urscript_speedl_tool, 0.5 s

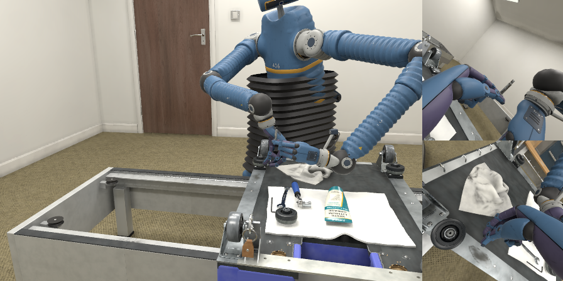R 216 459 1329, -27 96 9, 93 29 -24, 8, tips 15 28 144, 24 50 142, 6 54 142, -8 33 66. L 225 350 1226, -76 -10 64, 61 24 76, 0, tips 17 -31 144, 16 -52 143, 7 -37 66, -10 -36 57. Camera 517, -1 27 96, 100 2 0

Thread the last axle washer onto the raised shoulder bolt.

speedl(in_tool([0.013, -0.039, -0.135, -0.26, 0.10, 0.43]), a=5) # right
rq_move(245) # right
set_thumb([0.000, 0.000, 0.000]) # right
set_index([0.000, 0.000, 0.000]) # right
set_middle([0.000, 0.000, 0.000]) # right
set_ring([0.000, 0.000, 0.000]) # right
speedl(in_tool([0.000, 0.000, 0.000, 0.00, 0.00, 0.00]), a=5) # left
rq_move(255) # left
set_thumb([0.000, 0.000, 0.000]) # left
set_index([0.000, 0.000, 0.000]) # left
set_middle([0.000, 0.000, 0.000]) # left
set_ring([0.000, 0.000, 0.000]) # left
